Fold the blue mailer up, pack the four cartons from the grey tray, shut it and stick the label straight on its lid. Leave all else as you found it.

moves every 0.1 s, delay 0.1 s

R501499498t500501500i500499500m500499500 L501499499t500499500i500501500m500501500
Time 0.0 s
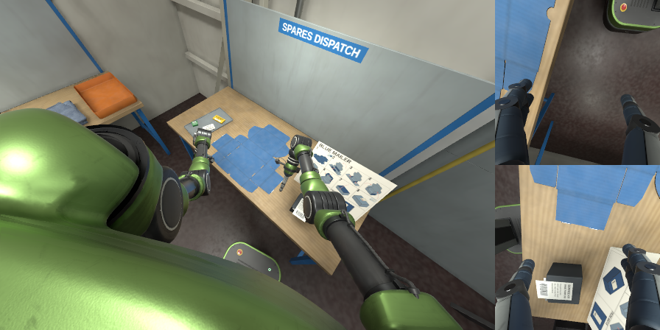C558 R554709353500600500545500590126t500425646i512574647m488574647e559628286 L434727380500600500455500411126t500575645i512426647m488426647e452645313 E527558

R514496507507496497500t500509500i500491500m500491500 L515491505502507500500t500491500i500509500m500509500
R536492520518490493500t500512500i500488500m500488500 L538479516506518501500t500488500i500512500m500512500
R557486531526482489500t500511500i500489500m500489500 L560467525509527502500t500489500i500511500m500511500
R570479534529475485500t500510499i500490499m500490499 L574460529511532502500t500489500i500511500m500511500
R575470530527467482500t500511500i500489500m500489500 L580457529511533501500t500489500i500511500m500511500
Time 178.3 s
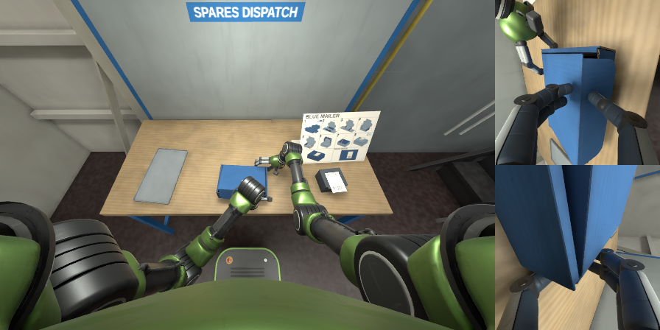C558 R516706373416553508447415506027t500478645i512523647m488521647e556650284 L508690328509576564490565425030t500526645i512481645m488477646e448659244 E500558

L498504494t500510500i500486501m500488500
Ri500501501 L498508492t500509500
L498514491502500500500t500507500m500496500
L498521491503500500500
Ri500499500 L498525492505500500500
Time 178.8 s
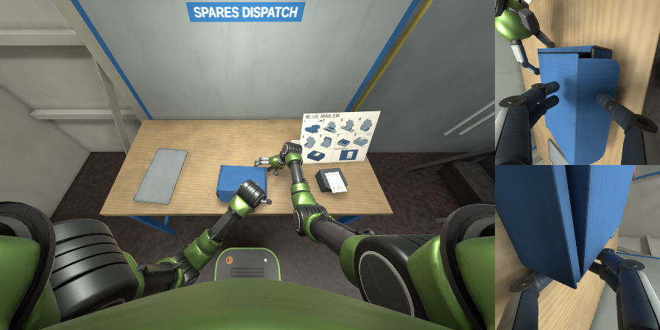C558 R516707372416553508447415505028t500478645i512524648m488521647e556650283 L507693326509575565490566425056t500538645i512465647m488465646e447659242 E500558

L499526494505500499500
Ri500499499 L500525495
Ri500499499 L500519497t500498500i500503500m500502500
L500512498501500500500t500494499i500506499m500505499
hold
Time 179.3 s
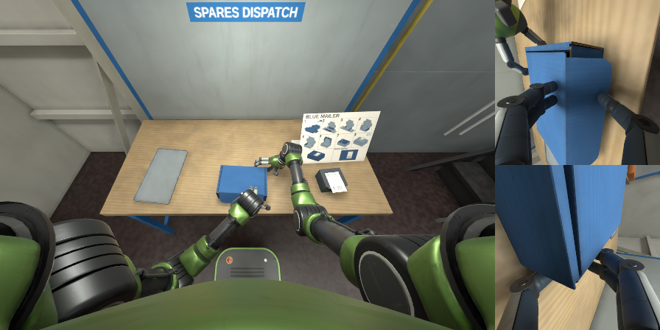C558 R516707373416553508447415505027t500478645i512522647m488521647e556650283 L507701325509572569491569429060t500539645i512462647m488462647e443659239 E500558

Ri500499500 Lt500495500
hold
hold
L500495495502501500500
L501485488504502500500
L500474479509502499500
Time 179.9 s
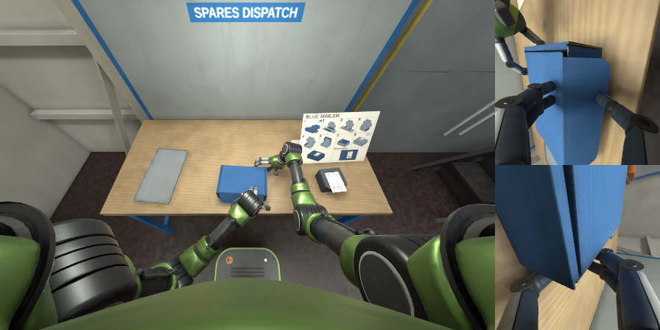C558 R516707373416553508447415505027t500478645i512522647m488521647e556650284 L507702324509572569491570429059t500537645i512460647m488461646e442659239 E500558

Ri500498499 L500465472514502498500t500496500i500506500m500506500
L498461466520501497500t500495500i500505500m500505500
L497460464525500496500t500494500i500506500m500506500
Ri500499500 L496464463531499495500t500493499i500506499m500506499
L496469464537499494500t500498501i500502501m500502501
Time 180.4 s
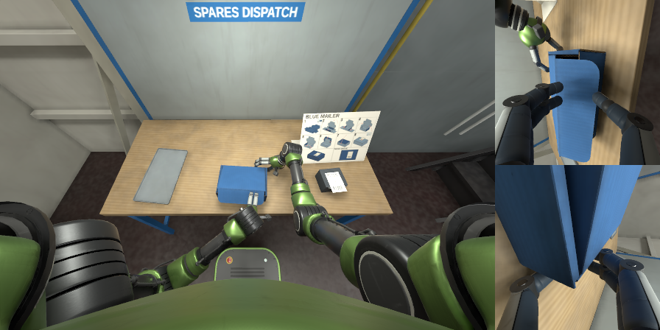C558 R516707372415553508447415505026t500478645i512520646m488521647e556650283 L507689314512557581491582444041t500530645i512472646m488471646e431657232 E500558

L497474468540499493500t500497501i500503501m500503501
Ri500501500 L498482478531500495500t500497501i500503501m500503501
Lt500496500i500504500m500504500
Lt500493498i500506499m500505499
Lt500499500i500501500m500501500
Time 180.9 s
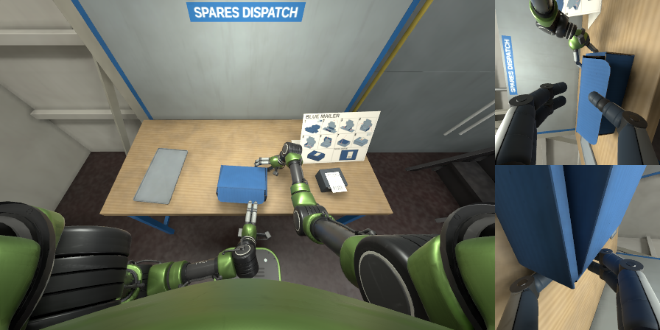C558 R516707372416553508447415505026t500478645i512521646m488521647e556650283 L506679304513517598497599483031t500524645i512477647m488476647e415653237 E500558

Lt500495499i500504499m500504499
R500499499 Lt500501501i500499500m500500501
L500500503497500501500t500508501i500493501m500493501
L500500514487501502500t500517501i500484501m500485501
L501500526476501504500
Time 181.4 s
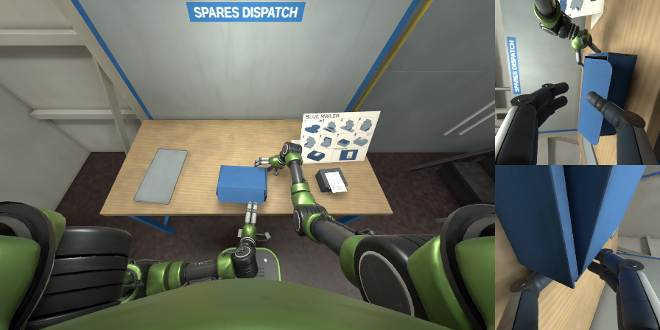C558 R516707372416553508447415505026t500478645i512521646m488521647e556650283 L506679304513516598497599484031t500525645i512477647m488476647e415653237 E500558

L502501535468502504500
L502501535468502504500
L502500525477502502500
L501499513487502501500
hold
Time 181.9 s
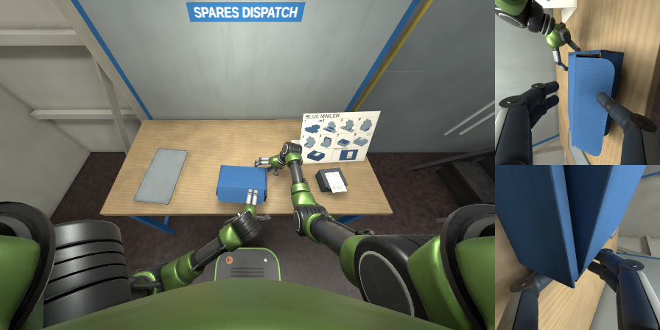C558 R516707372415553508447415505026t500478645i512521646m488521647e555650283 L507680316514551585492586450055t500537646i512465647m488465647e429657232 E500558

L500501501
L500507505
L501513510
L501516515
L501513518
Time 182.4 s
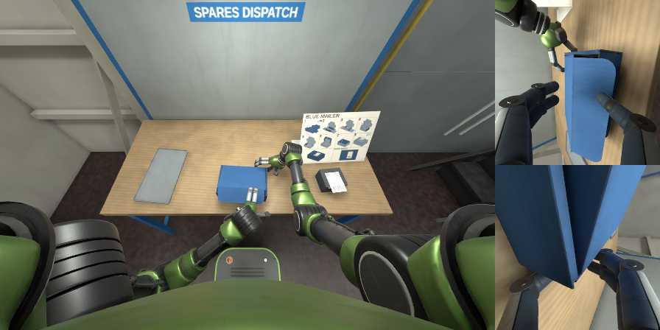C558 R516707373416553508447415505026t500478645i512521646m488521647e556650283 L507683318514553584491585448055t500537646i512464647m488465647e432657232 E500558

L501505519
L501497519
L501491519
L501488519t500499500
Ri500500501 L501487520
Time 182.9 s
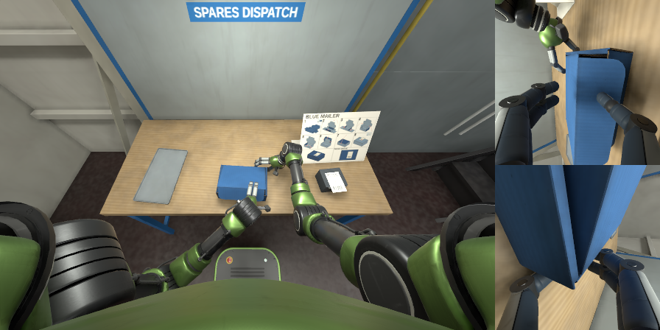C558 R516707373416553508447415505026t500478645i512521646m488521647e556650283 L507684326514553583491585447056t500538646i512464647m488465647e436658234 E500558

L501486520
L501488521t500497500
L501490520
L501494516
Lt500493500
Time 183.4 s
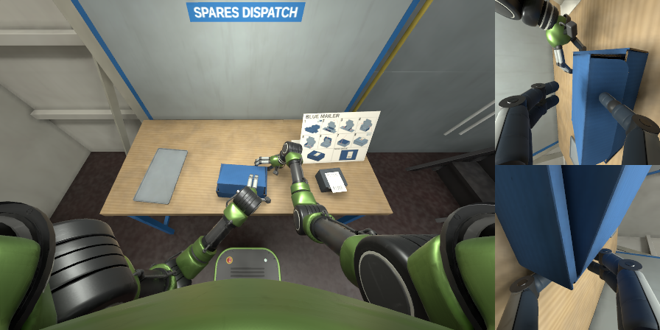C558 R516706374416553509447415505026t500478645i512520647m488521647e556650284 L507679332514555582491584446061t500542645i512464647m488465647e441659238 E500558

Ri500502500 Lt500490500
Ri500503500 Lt500487500
Lt500486500
Lt500485500
Ri500504500 Lt500484500
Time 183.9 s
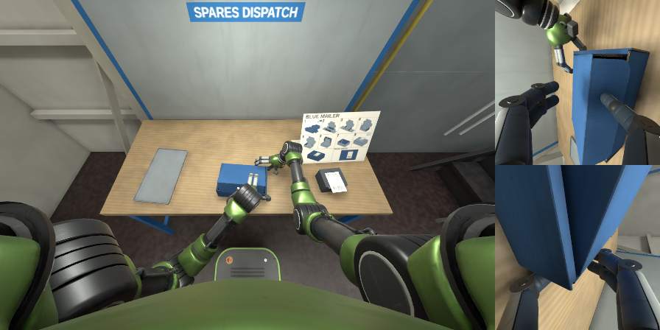C558 R516706374416553509447415506026t500478645i512519646m488521647e556649284 L507679333514556582491583445062t500543645i512464647m488465647e443659239 E500558

L501498504t500483499
L501496501t500483499
Ri500505501 L501493500t500484499
L501490500t500486499
Ri500505501 L501489502
